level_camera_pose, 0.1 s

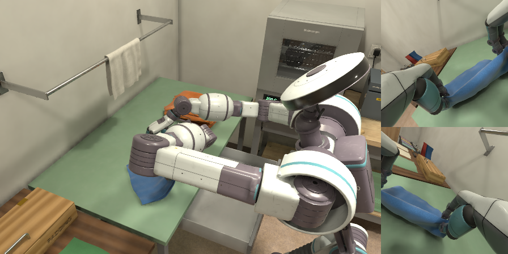R -166 1026 1304, -19 98 -7, -91 -20 -37, 0, tips 24 50 152, 30 70 154, 6 66 152. L -79 1031 1095, -18 98 -7, 92 19 33, 0, tips 20 -43 153, 29 -62 155, 5 -61 155. Base. Camera 1938, 1 57 82, 100 -1 0
R458757576481598493409480463000t500500500i500500500m500500500 L480758524482598493592519533000t500500500i500500500m500500500 B500500500

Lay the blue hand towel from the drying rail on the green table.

R464763578481598493409480463000t501524490i499482493m500496498 L486764526482598493592520533000t505469489i500521491m502509495
